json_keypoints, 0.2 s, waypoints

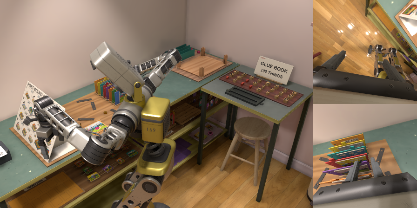R 352 -612 130, 68 -40 -61, -50 -86 0, 34. L 271 378 329, 0 0 -100, 0 -100 0, 110. Base. Camera -422 1243 1185, 23 -81 -54, -96 -27 -1
{"right": {"points": [270.2, -564.4, 203.1, 365.9, -588.7, 129.8, 338.5, -635.6, 129.8]}, "left": {"points": [271.1, 378.4, 449.2, 271.2, 313.4, 329.2, 271.0, 443.4, 329.2]}, "base": [0.0, 0.0, 0.000]}

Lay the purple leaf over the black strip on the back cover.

{"right": {"points": [268.9, -564.9, 199.7, 359.9, -596.9, 126.3, 342.9, -626.8, 126.3]}, "left": {"points": [271.0, 378.5, 449.1, 271.2, 313.5, 329.2, 271.1, 443.5, 329.1]}}
